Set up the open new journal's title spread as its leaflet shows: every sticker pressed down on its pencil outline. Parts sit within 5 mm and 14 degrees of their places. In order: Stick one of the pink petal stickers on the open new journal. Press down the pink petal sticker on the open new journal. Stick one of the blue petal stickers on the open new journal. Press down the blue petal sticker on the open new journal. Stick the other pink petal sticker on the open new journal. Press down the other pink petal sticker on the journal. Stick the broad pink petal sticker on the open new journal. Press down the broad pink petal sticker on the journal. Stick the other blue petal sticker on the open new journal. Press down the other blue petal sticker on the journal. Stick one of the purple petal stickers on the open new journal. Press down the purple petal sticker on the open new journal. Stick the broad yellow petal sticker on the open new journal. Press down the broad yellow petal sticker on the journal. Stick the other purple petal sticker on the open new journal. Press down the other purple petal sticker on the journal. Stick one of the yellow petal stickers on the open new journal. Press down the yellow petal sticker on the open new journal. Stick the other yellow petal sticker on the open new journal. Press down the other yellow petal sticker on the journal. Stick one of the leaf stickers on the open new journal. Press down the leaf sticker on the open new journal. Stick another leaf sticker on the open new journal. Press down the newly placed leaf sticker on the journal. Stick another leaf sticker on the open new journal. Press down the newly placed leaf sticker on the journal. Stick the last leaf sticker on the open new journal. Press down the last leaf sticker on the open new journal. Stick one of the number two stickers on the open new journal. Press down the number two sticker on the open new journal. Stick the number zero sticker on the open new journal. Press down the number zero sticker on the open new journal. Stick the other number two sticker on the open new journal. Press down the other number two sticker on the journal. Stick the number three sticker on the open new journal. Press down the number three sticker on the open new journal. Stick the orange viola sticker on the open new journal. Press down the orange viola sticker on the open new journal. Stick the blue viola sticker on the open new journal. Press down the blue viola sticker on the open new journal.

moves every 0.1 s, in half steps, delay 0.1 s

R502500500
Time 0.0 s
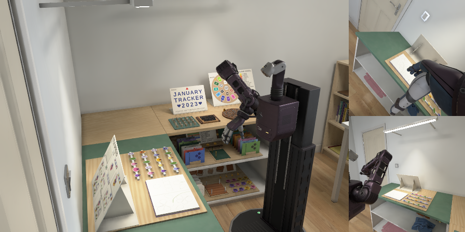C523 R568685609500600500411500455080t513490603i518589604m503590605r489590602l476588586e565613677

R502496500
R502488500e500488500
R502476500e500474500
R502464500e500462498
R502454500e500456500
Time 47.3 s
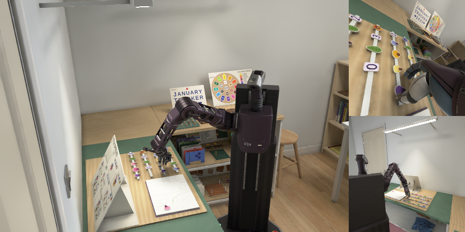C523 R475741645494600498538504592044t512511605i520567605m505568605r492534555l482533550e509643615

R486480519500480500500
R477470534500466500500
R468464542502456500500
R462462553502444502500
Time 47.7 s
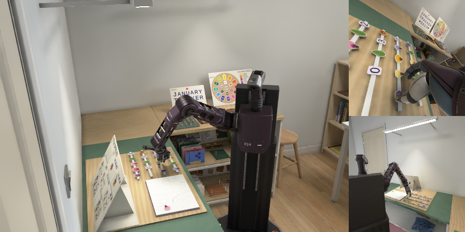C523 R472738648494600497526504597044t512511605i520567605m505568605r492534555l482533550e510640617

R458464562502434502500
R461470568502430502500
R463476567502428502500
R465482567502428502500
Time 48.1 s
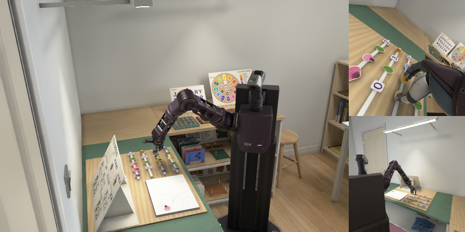C523 R465732659495600496489503599044t512511605i520567605m505568605r492534555l482533550e510635622

R469488566502428502500
R477494564502426502500
R483496561501426504500
R488502558501426504500
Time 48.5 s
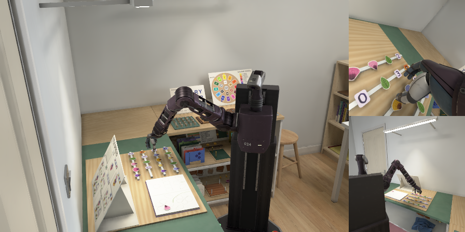C523 R457729674498600495436502577044t512511605i520567605m505568605r492534555l482533550e507634629

R494508557501424504500e454542543
R501516553503424503500e451544558
R510524547501426504500e454544569
R522534534500428502500e458550571
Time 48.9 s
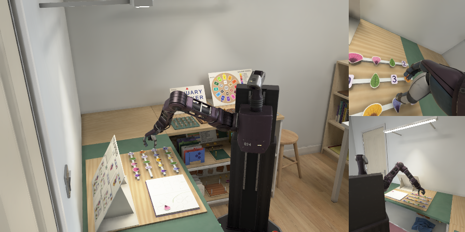C523 R456730685499600495406500535044t512511605i520567605m505568605r492534555l482533550e499642637

R531544522498432502500e463552567
R535548511499442504500e471546555
R537548500500456502500
R530538496500472502500
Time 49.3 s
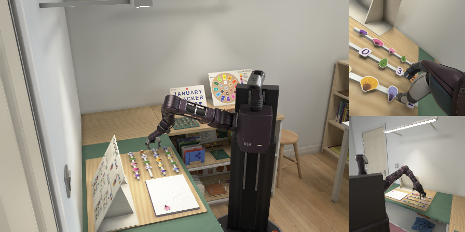C523 R461739690499600494401499488044t512511605i520567605m505568605r492534555l482533550e491651650

R519524494500484500500
R511514496500492500500
R507508496500496500500
hold
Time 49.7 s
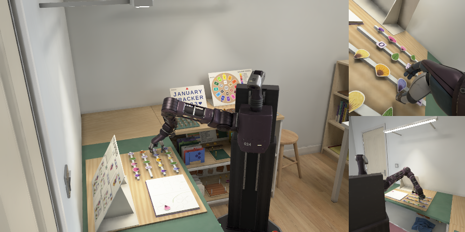C523 R465745690500600495404498474044t512511605i520567605m505568605r492534555l482533550e490656654

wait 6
R502500498
hold
R502498498
hold
hold
hold
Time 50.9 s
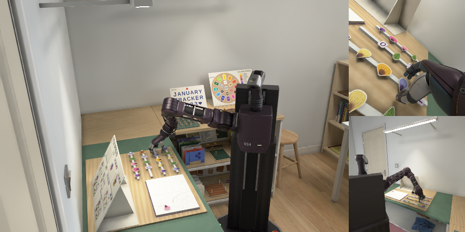C523 R466745689500600494404498473044t512511605i520567605m505568605r492534555l482533550e490656654

R494504499500498500500
R489510498
R492516500
R498518498
hold
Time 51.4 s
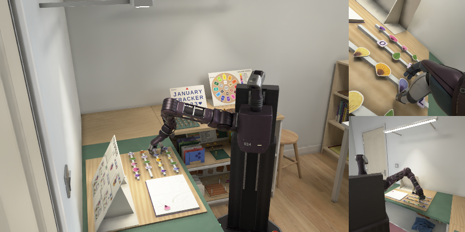C523 R464747689500600494404498472044t512511605i520567605m505568605r492534555l482533550e489657655

R502504500
hold
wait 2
R502498498t500505500i500495500m500495500
hold
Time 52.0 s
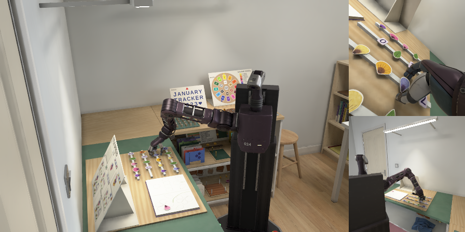C523 R464749690500600494404498472044t512511605i520567605m505568605r492534555l482533550e489658656

Rt500505500i500495500m500495500
Rt500502499i500499500m500499499
Rt500502499r500500499l501500499
Rt500504499i500499500m500499500r500500498
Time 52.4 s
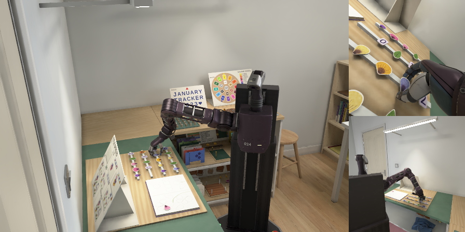C523 R464749689500600494404498472036t512514605i520563605m505563605r492534555l482533550e489658655

Rm500498500l501501498
R502496500t500503500r500500498
R502494500
R502488500
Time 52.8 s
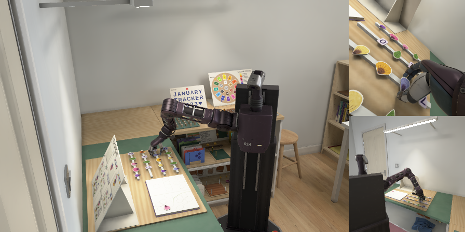C523 R464748689500600494404498472035t512515604i520563605m505563605r492534553l482534548e489658655

R502484498
R502480498
R502486498
hold
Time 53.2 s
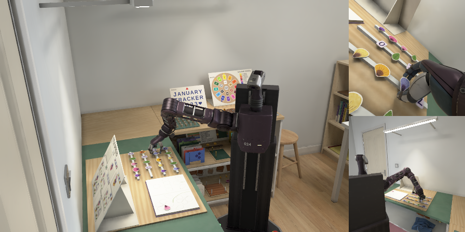C523 R464745689500600494404498472035t512515604i520563605m505563605r492534553l482534548e489656654

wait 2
R501486487500496500500
R502470471500492500500
R503452446500488500500
R504442423500484500500
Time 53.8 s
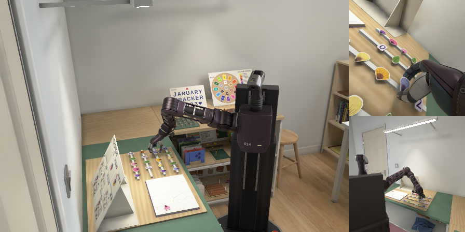C523 R464742687500600494405498470035t512515604i520563605m505563605r492534553l482534548e490654651

R505440399500480500500e540440432
R505442382500478500500e551438423
R507448372500478500500e560444417
R510456365500480500500e566454416
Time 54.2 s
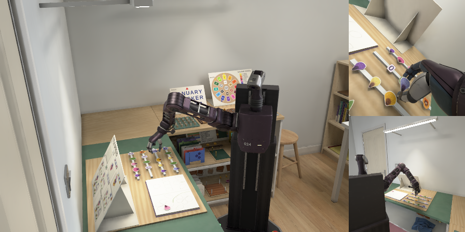C523 R464731668500600495409498458035t512515604i520563605m505563605r492534553l482534548e498642637

R513464364500482500500
R513472364498484500500
R515478362498486500500
R515486362500486498500e570488434
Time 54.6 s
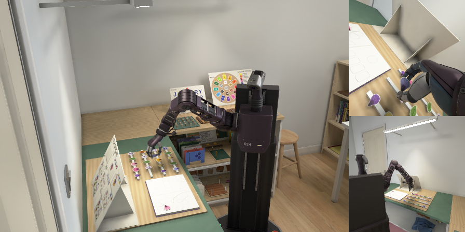C523 R466723641501600495416498447035t512515604i520563605m505563605r492534553l482534548e512634620

R517494363500486498500e565496441
R519500363498488500500e560506446
R521510362498488500500e556516445
R522518364498486500500e547524451
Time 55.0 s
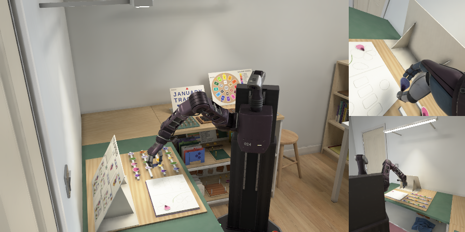C523 R468722616502600495420499440035t512515604i520563605m505563605r492534553l482534548e526634606

R523528368498484500500e537534453
R523538370498480500500e529542455
R523552380500478500500e515552458
R521562391500478502500e506560462
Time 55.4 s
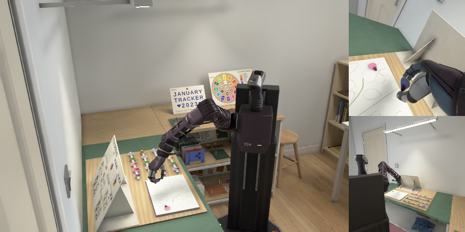C523 R473728585503600495428499430035t512515604i520563605m505563605r492534553l482534548e535640596

R520566412498480500500
R515560437498482500500
R508548461498486500500
R506534480498492502500
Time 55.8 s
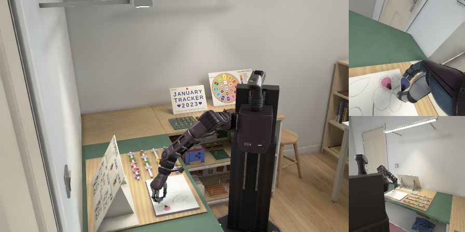C523 R476739567504600496437499422035t512515604i520563605m505563605r492534553l482534548e535652589

R503522493498496502500
R503514497
R500508502
R500504502
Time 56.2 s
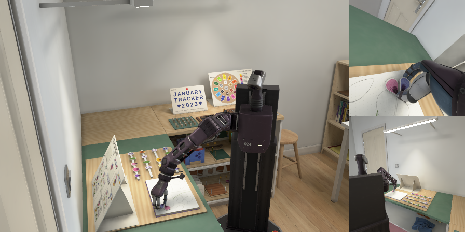C523 R477746563503600496442498419035t512515604i520563605m505563605r492534553l482534548e535658587

hold
R502500502
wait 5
R503498503
hold
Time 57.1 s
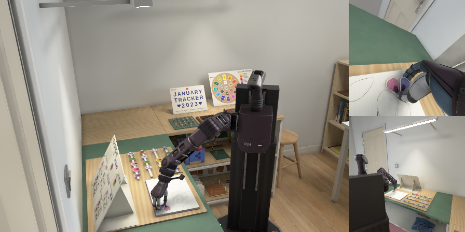C523 R477747563503600496442498419035t512515604i520563605m505563605r492534553l482534548e535658587

Rt501503500i499498500r500501499
hold
hold
Rt500501500i500499500m500499500
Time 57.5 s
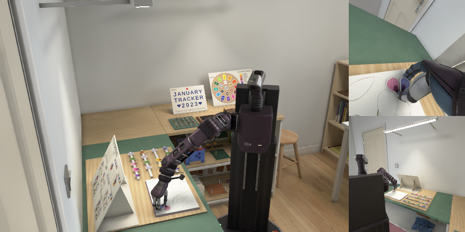C523 R477747563503600496442498419035t513515605i520563605m505563605r492534552l482534548e535658587

Rt499500500i501500500m500501500r500499500
Rt500498500i501502500m500502500
Rt500496500i500505500m500504500
Ri500504500
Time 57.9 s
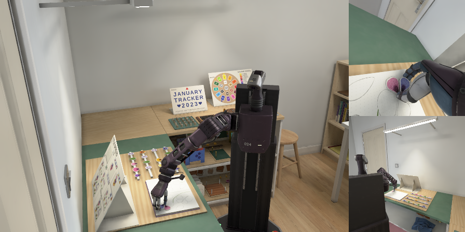C523 R477747563503600496442498419037t512515605i520563606m505564605r492534552l482534548e535658587

Rr500500501
Rr500500502l500500501
hold
R502496502r500500502l500500501
R502490502l500500501
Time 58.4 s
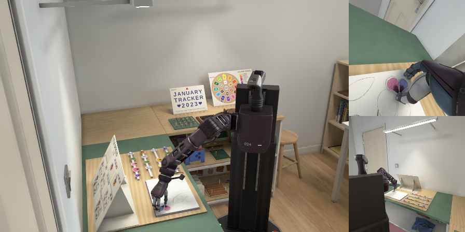C523 R477747563503600496442498419043t512511605i520567606m505567605r492534554l482534548e535658587

R506486509503500497500
R513488522512500491500e492474512
R516492527516500488500l500499501e491474514
R515496521512500491500e494482510
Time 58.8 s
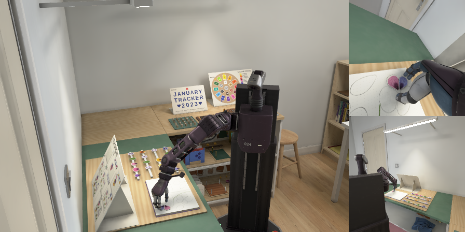C523 R478745566507600501442505419044t512511605i520567606m505567605r492534555l482534549e535655588

R509502514507500494500
R506510507
R503514503
hold
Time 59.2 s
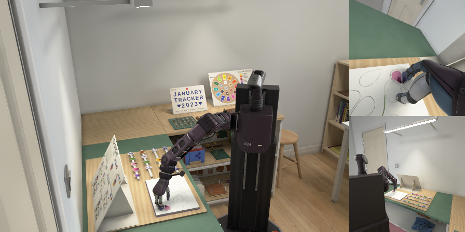C523 R480746568510599505442510419043t512511605i520567606m505567605r492534555l482533550e534654589

R502502502502500500500
R502492502m500501501
R502480502i499500500
R502470502
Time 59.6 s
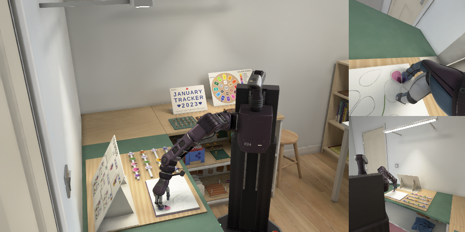C523 R480745569510599506442510419044t512511605i520568606m505568605r492534555l482533550e534654589

R502470502
R502480502
R502490500
Ri501500500
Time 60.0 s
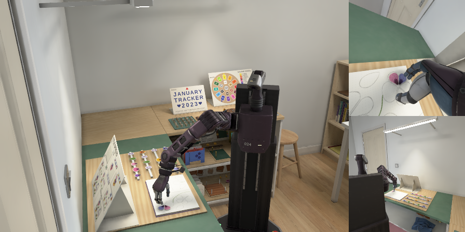C523 R480741569510599506442511419044t512511605i519568606m505568606r492534555l482533550e535650590

hold
hold
R496490517500502500500
R485482536498506500500
R472478559498512502500e476478522
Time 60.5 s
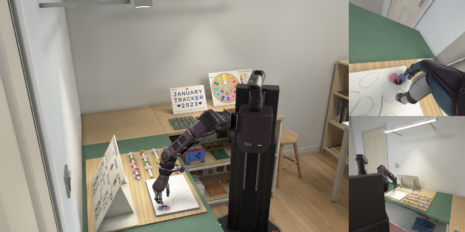C523 R479740569510599506442511419044t512511605i520568606m505568606r492534555l482533550e535649590

R464482579498516502500
R455488602497520503500
R447496616497524503500
R442500621497526503500e435502541
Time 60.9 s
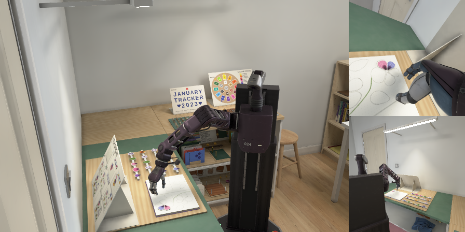C523 R472737584509600503434508426044t512511605i520568606m505568606r492534555l482533550e529646595

R442504621497526503500e433504547
R444504621497524505500e433510549
R445504623499524504500e434514553
R444504621499524504500e435516557
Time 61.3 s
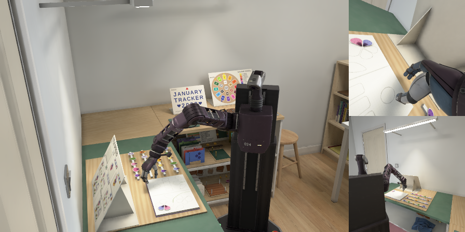C523 R460738609508600498421505438044t512511605i520568606m505568606r492534555l482533550e516647605

R442504621499526504500e435522561
R442504619499526504500e440524564
R446506618499524504500e443528568
R447510616499524504500e448530571
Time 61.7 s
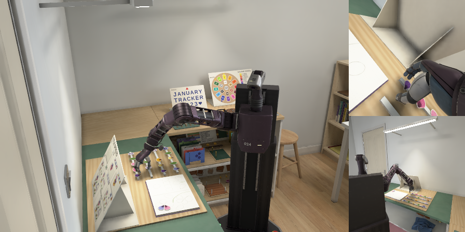C523 R448739634505600496412502453044t512511605i520568606m505568606r492534555l482533550e503650617

R449512613499524504500
R456518598499520504500
R465520575499516504500
R478518550501510504500
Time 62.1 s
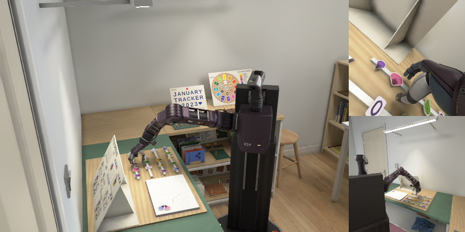C523 R438741656502600494405500468044t512511605i520568606m505568606r492534555l482533550e494657631

R488514529501506504500
R495508513500504502500
R497504507
hold
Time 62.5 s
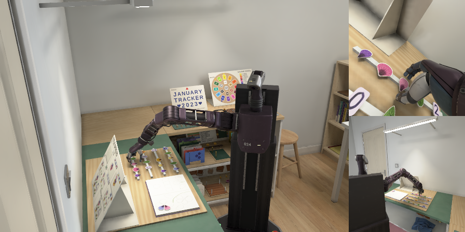C523 R434745664500600494404498472044t512511605i520568606m505568606r492534555l482533550e491661636

hold
hold
hold
R502500500
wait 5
R502498498
hold
hold
hold
R496504499
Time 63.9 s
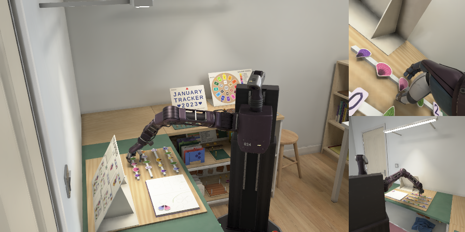C523 R434745664500600494404498473044t512511605i520568606m505568606r492534555l482533550e491661637

R489510498500498500500
R489516498
R496516499
R502510500
